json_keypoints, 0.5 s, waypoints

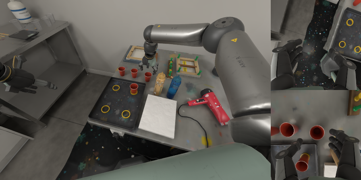R 717 -229 128, 25 -10 -96, -41 -91 -1, 76, tips 0 -47 145, 23 46 147, 0 46 147, -23 46 147. L 537 352 265, 40 -9 -91, -21 -98 1, 77, tips 0 48 145, 23 -46 147, 0 -46 147, -23 -46 147. Base. Camera 130 -14 647, 62 -12 -78, -19 -98 0
{"right": {"points": [687.1, -216.7, 243.4, 736.9, -185.4, 128.4, 697.8, -272.8, 127.5], "thumb": [0.0, -47.4, 144.8], "index": [23.0, 45.7, 146.8], "middle": [0.0, 46.0, 146.7], "ring": [-23.0, 45.8, 146.9]}, "left": {"points": [488.6, 363.5, 374.9, 526.4, 305.2, 265.7, 546.9, 399.6, 265.2], "thumb": [0.0, 48.1, 145.2], "index": [23.0, -46.3, 146.8], "middle": [0.0, -46.3, 146.8], "ring": [-23.0, -46.3, 146.8]}, "base": [0.0, 0.0, 0.000]}

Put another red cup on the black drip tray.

{"right": {"points": [697.5, -226.6, 245.4, 747.5, -195.4, 130.3, 707.6, -283.2, 129.6], "thumb": [0.0, -47.0, 144.8], "index": [23.0, 46.1, 146.8], "middle": [0.0, 46.4, 146.7], "ring": [-23.0, 45.4, 146.8]}, "left": {"points": [488.7, 363.5, 375.0, 526.4, 305.3, 265.8, 546.9, 399.4, 265.3], "thumb": [0.0, 47.6, 145.2], "index": [23.0, -47.0, 146.8], "middle": [0.0, -47.0, 146.8], "ring": [-23.0, -47.0, 146.8]}, "base": [-0.4, 0.0, 0.000]}
